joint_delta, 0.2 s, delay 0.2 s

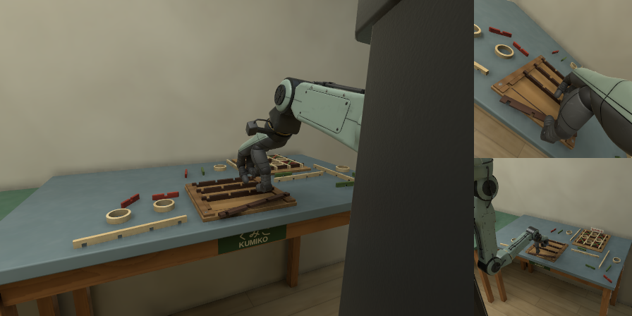R joints -26 -13 113 8 -62 -14, 432 220 66, 4 1 -100, 78 62 4, 32, tips 21 22 132, 21 92 137, 8 52 90, -13 48 80. Torso joints 776. Base. Camera -165 153 278, 96 18 -22, 18 -98 0

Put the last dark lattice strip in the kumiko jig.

R516501495524492462486t501510497i502490493m500500500r500500499 B500500500
